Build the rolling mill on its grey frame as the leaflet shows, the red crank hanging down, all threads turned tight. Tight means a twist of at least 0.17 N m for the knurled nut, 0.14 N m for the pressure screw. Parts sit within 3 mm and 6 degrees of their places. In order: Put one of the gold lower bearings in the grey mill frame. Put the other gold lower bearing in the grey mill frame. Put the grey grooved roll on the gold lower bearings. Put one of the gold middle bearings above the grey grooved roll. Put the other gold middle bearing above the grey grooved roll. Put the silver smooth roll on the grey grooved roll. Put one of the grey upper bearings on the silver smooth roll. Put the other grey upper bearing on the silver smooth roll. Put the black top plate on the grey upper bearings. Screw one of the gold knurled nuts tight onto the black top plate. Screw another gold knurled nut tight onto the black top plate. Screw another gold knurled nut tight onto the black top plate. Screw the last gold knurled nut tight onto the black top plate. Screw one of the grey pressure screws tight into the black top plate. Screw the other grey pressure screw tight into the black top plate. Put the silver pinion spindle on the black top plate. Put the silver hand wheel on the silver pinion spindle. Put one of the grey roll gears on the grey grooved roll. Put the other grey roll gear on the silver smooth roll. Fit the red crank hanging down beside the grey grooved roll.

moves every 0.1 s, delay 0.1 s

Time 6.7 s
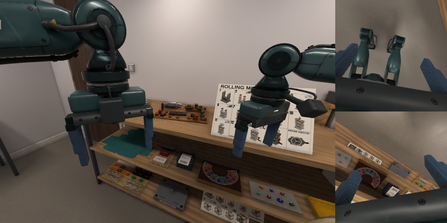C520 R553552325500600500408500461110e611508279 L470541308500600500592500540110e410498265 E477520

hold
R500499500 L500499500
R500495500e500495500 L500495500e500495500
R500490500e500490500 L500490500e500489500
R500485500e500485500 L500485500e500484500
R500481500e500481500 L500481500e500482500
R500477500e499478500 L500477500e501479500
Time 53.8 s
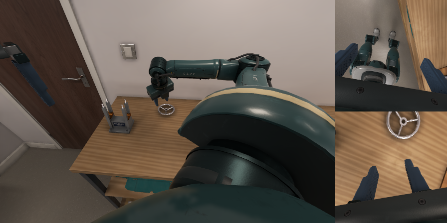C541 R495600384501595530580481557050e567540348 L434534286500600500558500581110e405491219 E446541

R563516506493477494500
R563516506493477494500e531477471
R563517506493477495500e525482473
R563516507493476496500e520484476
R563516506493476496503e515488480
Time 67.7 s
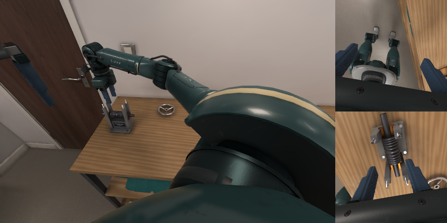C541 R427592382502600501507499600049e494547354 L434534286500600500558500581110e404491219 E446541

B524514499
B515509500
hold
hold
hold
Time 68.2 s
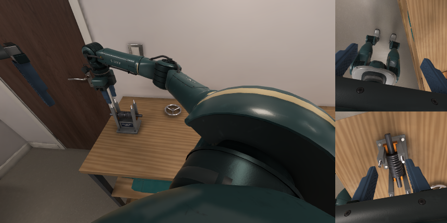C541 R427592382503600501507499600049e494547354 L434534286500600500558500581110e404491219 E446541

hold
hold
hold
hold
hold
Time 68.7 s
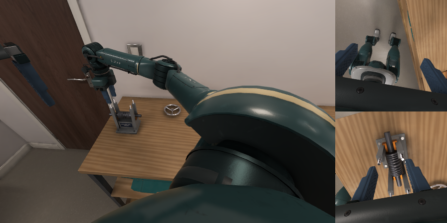C541 R427592382503600501507499600049e495547354 L434534286500600500558500581110e405491219 E446541

hold
R506499499500501500500
R515497497500503500497
R530497495500507500500
R543497493500510500500
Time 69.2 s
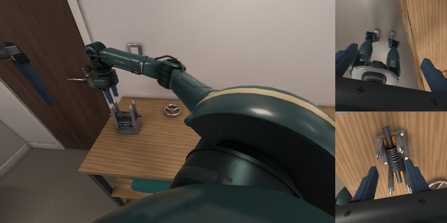C541 R434592381502600501512499599046e503547357 L434534286500600500558500581110e405491219 E446541

R556500491500513500500
R563502490500515500500
R567506490499516500500
R567508490499516500497
R566511489499515500500
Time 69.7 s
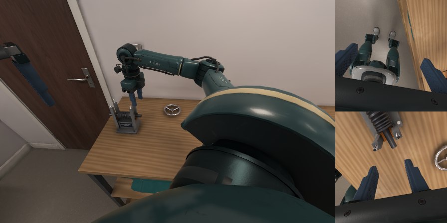C541 R467594376502600501538499592043e539548359 L434534286500600500558500581110e405491219 E446541

R566512489500515500500
R567512489500515500500
R566512490500515500500
R566512490499516500500
R565511490499515500497e547471461
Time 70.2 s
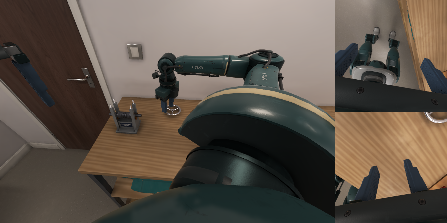C541 R503600370501600500563499578043e572536344 L434534286500600500558500581110e405491219 E446541

R566511490500515500500
R566512490500515500500
R567512490500515499500
R565511490500515500500e524480455
R566512490500515500500
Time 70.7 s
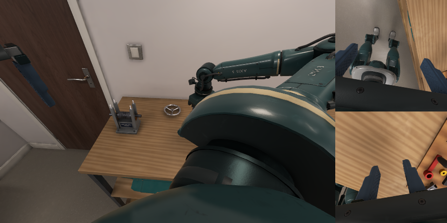C541 R539607364501600500582499557040e591522319 L434534286500600500558500581110e405491219 E446541

R566512490500515500497
R566511490500515500497e511490463
R566511490500516500500e510496466
R565512490500515500500e509500469
R566512490500515499500e507503475
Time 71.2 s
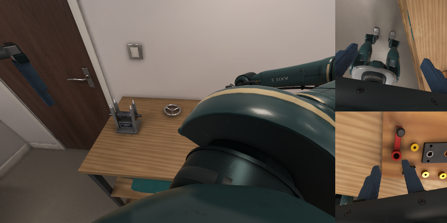C541 R575613359500600500595500531037e597517300 L434534286500600500558500581110e405491219 E446541

R566512490500515499500e506506479
R565511489500515500500e503503487
R565512489500515500500e499497500
R566511490500515499500e498497506
R566511490500515499500
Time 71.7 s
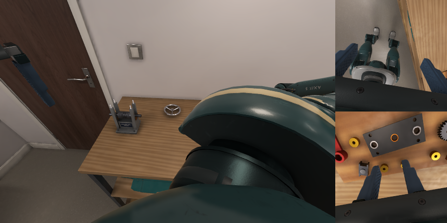C541 R611620353500600500600500502037e599518295 L434534286500600500558500581110e405491219 E446541

R564511490500515500500
R559511491500514500500
R552509492500512500500
R537507494500509499500
R524505496500506499500
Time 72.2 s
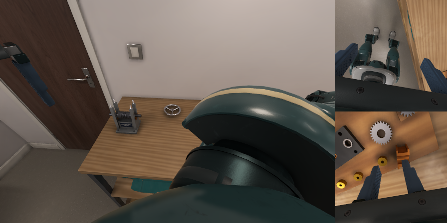C541 R640625348499600500598501478037e601532296 L434534286500600500558500581110e405491219 E446541

R512502499
hold
hold
hold
R499502499500501500500
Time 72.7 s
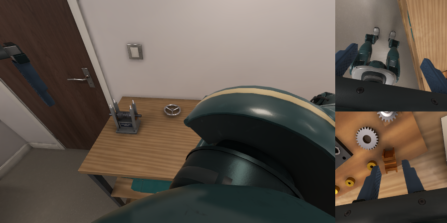C541 R643625348500600500597500476037e601534297 L434534286500600500558500581110e405491219 E446541

R499505498500502500500
R499510498500503500500
R498514498500503499500
R498516498500503499500
R499515499
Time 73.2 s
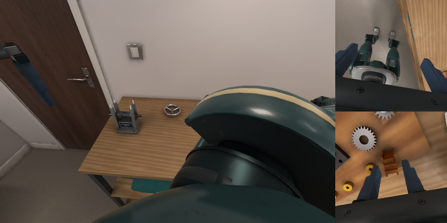C541 R642631347501600500596499471037e601537298 L434534286500600500558500581110e405491219 E446541

R500512500
R500507500
R500503500
hold
hold
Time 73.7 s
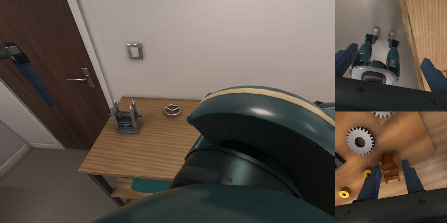C541 R642635347501600500596499471037e601540298 L434534286500600500558500581110e405491219 E446541

R500500500500500500472
hold
hold
hold
hold
hold
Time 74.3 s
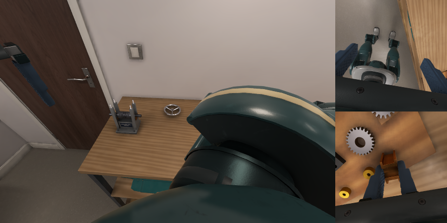C541 R642635347500600500596500471024e601540298 L434534286500600500558500581110e405491219 E446541

hold
hold
R500499499
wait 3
R499494500
R496487501
R486481502
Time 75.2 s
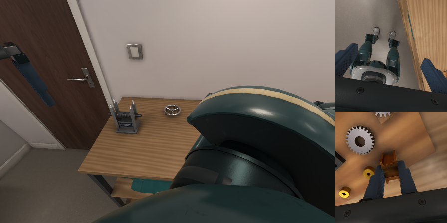C541 R642633346501600500596499471024e601537297 L434534286500600500558500581110e405491219 E446541

R475477504e500474489
R460478507501499500500e498468492
R447480509501498501500
R438483510500498501500
R436484511500498500500
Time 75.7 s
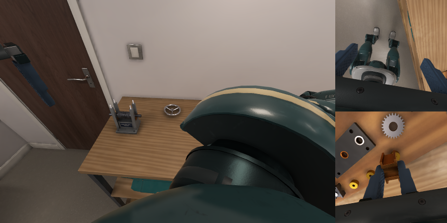C541 R622622350501600501596500473024e598518296 L434534286500600500558500581110e405491219 E446541

R434485511500498501500e488472513
R434485511500498501500e487476514
R434486511500498501500e486479517
R434486511500498501500e486483519
R435485511500498500500e486486520
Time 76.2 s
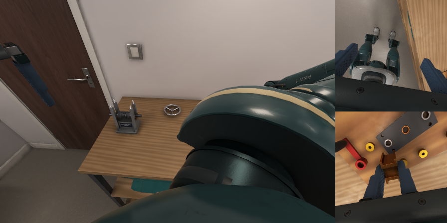C541 R586615355500600500597500477024e591505304 L434534286500600500558500581110e405491219 E446541

R435485511500498500500e486490522
R434486511500498501500e487495523
R435485511500498501500e487499524
R435485511e488504526
R434485510500498501500e489510529
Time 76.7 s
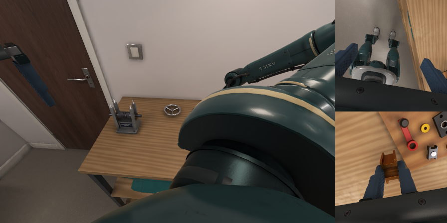C541 R551607361501600500598499480024e583502318 L434534286500600500558500581110e405491219 E446541

R434485510500498501500e488516532
R435485511500498501500e486523535
R435485511500498501500e483531538
R435485511e482540539
R439486510500498501500e480551538
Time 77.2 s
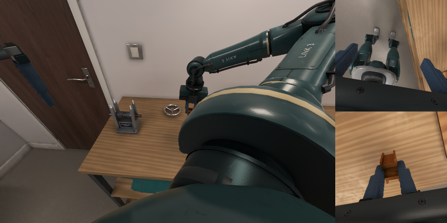C541 R515599367501600500599499484024e575517337 L434534286500600500558500581110e405491219 E446541

R445487509
R449488508500498500500
R449488508e454577527
R447488509500499500500e442563521
R440486509501498501500e431541518
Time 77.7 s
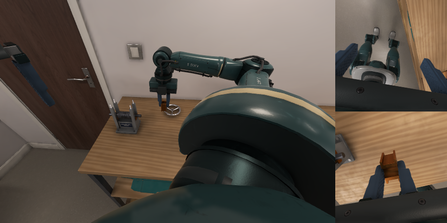C541 R486592372500600500599500487024e553554353 L434534286500600500558500581110e405491219 E446541

R436487508500497500500e430516515
R434487509500497500500e435494512
R434488510e438480508
R435492510501498501500e440476503
R436496511501497501500e439483495
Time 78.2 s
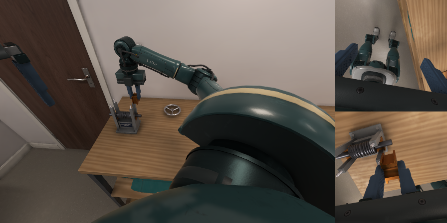C541 R451586378501600500599499490024e517552359 L434534286500600500558500581110e405491219 E446541

R444500510e443489490
R455504507501498501500
R470505505
R484505503
R494504502
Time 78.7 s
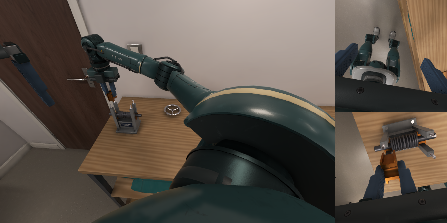C541 R427586381500600501600500493024e495548354 L434534286500600500558500581110e405491219 E446541

R499502501
hold
hold
R500501500499500500500
R500503500499500499500
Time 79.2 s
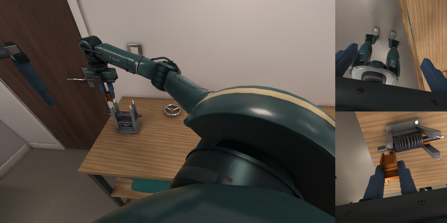C541 R426587382500600501600500493024e494548353 L434534286500600500558500581110e405491219 E446541

R500506500
R500508500
R500509500
R500509500
R501508500499500499500
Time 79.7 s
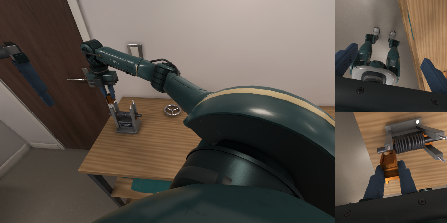C541 R426591382501600500600499493024e494550353 L434534286500600500558500581110e405491219 E446541

R501506500
R500502500500500500500
hold
hold
hold
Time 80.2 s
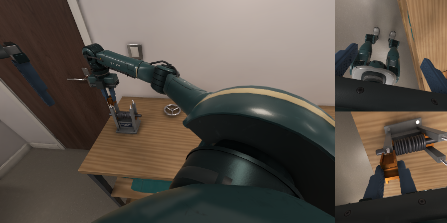C541 R426594382501600500600499493024e494550353 L434534286500600500558500581110e405491219 E446541

hold
R500500499
R499502499
R500504500
R500505500
R500505500
R500504499
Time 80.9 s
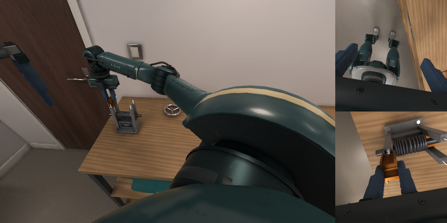C541 R426596382501600500600499493024e494551353 L434534286500600500558500581110e405491219 E446541

R500504500
R500507500
R500509500
R500510500
R500512500
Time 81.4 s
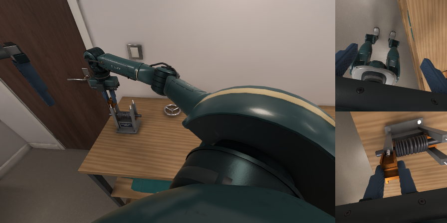C541 R426597382501600500600499493024e493552353 L434534286500600500558500581110e405491219 E446541

R500514500
R500515500
R500517500
R500518500
R501519500
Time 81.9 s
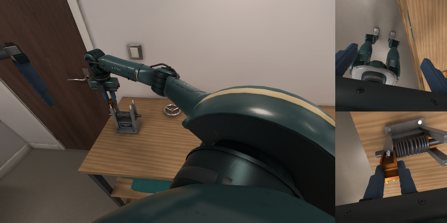C541 R425598382501600500600499493024e493553353 L434534286500600500558500581110e404491219 E446541

R501520500
R500520500
R500520500
R500520500
R500520500
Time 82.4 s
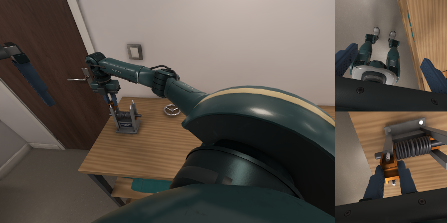C541 R425601382501600500600499493024e493554353 L434534286500600500558500581110e404491219 E446541

R500520500
R501520500
R501520500
R500520500
R500520500
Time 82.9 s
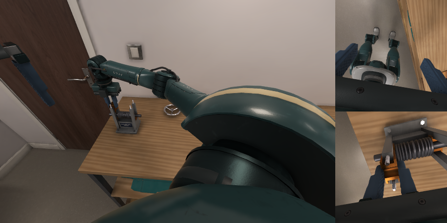C541 R425604382501600500600499493024e494555353 L434534286500600500558500581110e404491219 E446541

R500520500
R500520500
R501520500
R501520500
R500521500
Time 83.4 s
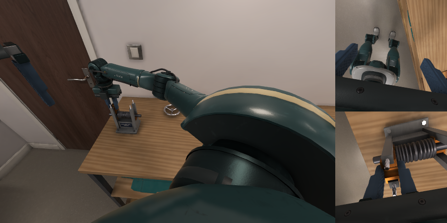C541 R425607382500600500600500493024e494557353 L434534286500600500558500581110e404491219 E446541

R500521500
R500520500
R500520500
R500520500
R501520500
